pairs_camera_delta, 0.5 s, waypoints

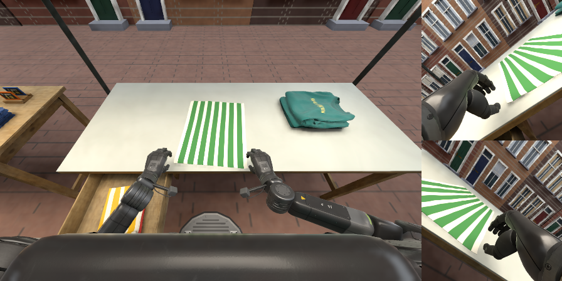R 178 96 640, -5 10 99, -9 -99 10, 32, tips 15 23 124, 21 70 125, 4 70 125, -12 71 122, -28 72 109. L -195 92 642, 5 10 99, -9 99 -10, 32, tips 15 -23 124, 21 -70 125, 4 -71 126, -13 -70 122, -27 -73 109. Base. Head 0 54. Camera 1446, 0 -59 -81

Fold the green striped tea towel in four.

R: position x=+1 y=-14 z=+0 rotation rx=-1.6 ry=+0.8 rz=+0.3 grip=+11 thumb thumb_x=+0 thumb_y=-6 thumb_z=+0 index index_x=+0 index_y=+6 index_z=+0 middle middle_x=+0 middle_y=+6 middle_z=+0 ring ring_x=+0 ring_y=+6 ring_z=+0 little little_x=+0 little_y=+7 little_z=+0 | L: position x=+4 y=-15 z=-1 rotation rx=-1.6 ry=+0.2 rz=+0.0 grip=+11 thumb thumb_x=+0 thumb_y=+6 thumb_z=+0 index index_x=+0 index_y=-6 index_z=+0 middle middle_x=+0 middle_y=-6 middle_z=+0 ring ring_x=+0 ring_y=-6 ring_z=+0 little little_x=+0 little_y=-6 little_z=+0 | head pan=-0.1 tilt=+0.0
